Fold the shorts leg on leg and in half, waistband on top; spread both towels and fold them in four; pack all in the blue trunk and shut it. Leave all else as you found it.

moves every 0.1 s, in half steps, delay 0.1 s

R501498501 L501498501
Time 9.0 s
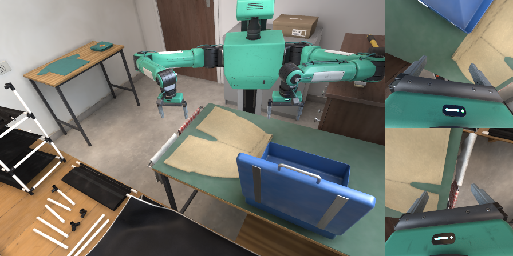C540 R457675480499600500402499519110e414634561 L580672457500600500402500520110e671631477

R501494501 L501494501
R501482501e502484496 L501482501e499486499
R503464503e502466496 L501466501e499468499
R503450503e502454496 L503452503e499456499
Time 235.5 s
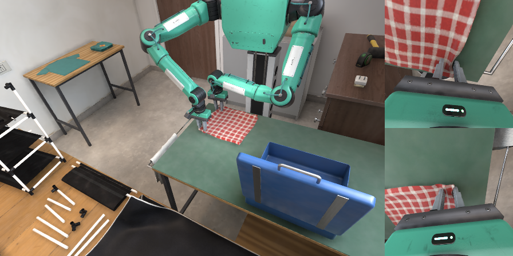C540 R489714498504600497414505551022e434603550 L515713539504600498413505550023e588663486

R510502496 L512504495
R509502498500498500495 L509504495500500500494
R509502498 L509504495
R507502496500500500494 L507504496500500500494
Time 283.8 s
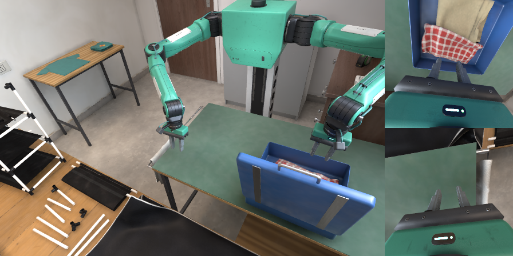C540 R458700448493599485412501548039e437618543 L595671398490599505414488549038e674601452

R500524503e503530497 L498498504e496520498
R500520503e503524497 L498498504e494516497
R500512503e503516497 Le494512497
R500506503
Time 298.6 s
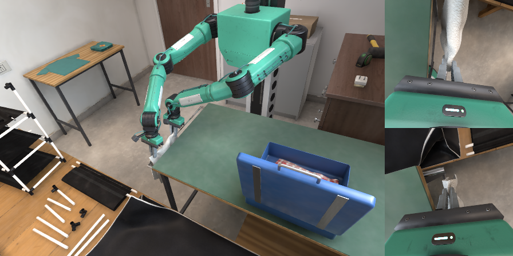C540 R424720458489598483418501557006e443637556 L446720498483598494415489552012e535629468

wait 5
R504494502500500500490 L501494501500500500494
R504490502 L501490501500500500494
R501488501 L501488501500500500495
R501488501 L501488499500500500495
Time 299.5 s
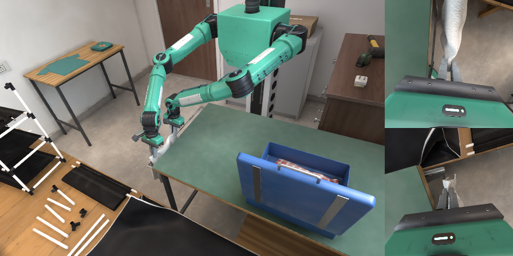C540 R424719458490598483418501557005e443637556 L446719498483598494415489552009e535628468

R501490501
hold
L501496501
hold
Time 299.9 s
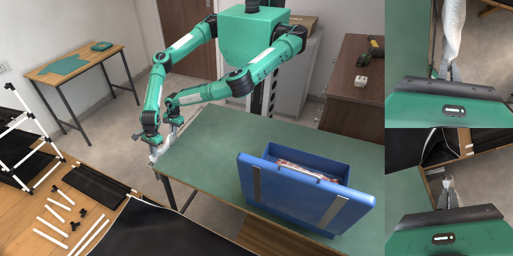C540 R424718458490598483418501557005e443636556 L446718498484598494415489552008e535628468

hold
L503498500
hold
hold
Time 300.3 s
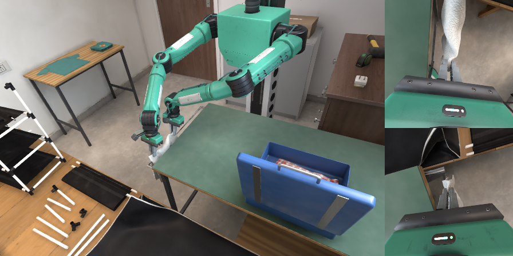C540 R424718458490598483418501557005e443636556 L446717498484598494415489552008e535628468

hold
hold
hold
hold
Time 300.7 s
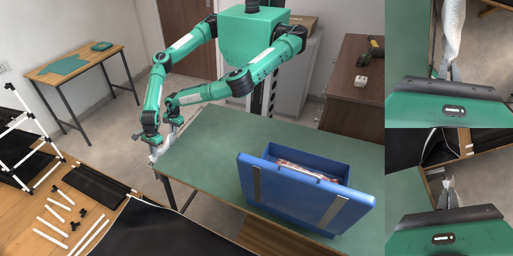C540 R424718458490598483418501557005e443636556 L446717498484598494415489552008e535628468

hold
hold
R503490500 L503492500
R503484500 L503486500
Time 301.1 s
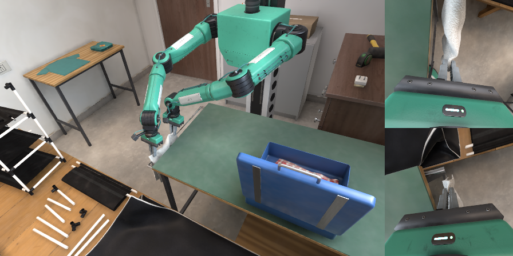C540 R424718458490598483418501557005e443636556 L446717498484598494415489552008e535628468

R504476502 L503478500
R504472502499502501500 L506472500
R507468499 L507466499
R511466498500500500500 L509466498
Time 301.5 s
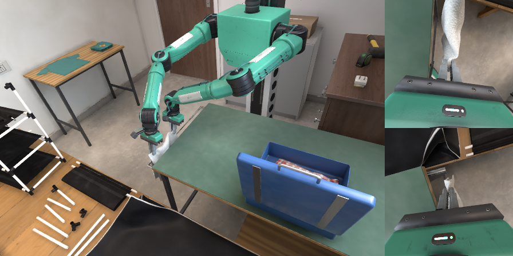C540 R424714458489598482418501558005e441634557 L446714498483598494415489552008e536625467

R513464494 L512466495
R515466492 L516468494e512480486
R525470488 L522470488e516478482
R532472485 L529472484e521480478
